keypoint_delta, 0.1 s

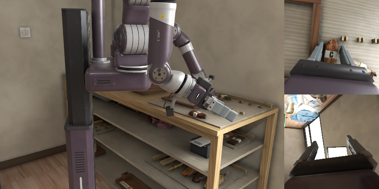R 241 223 695, 87 50 2, -3 2 100, 94. L 403 409 1371, 48 82 31, 54 1 -84, 54. Base. Camera 1277, 0 25 97, 100 -1 0

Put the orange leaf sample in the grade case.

L499500500489499519513501479
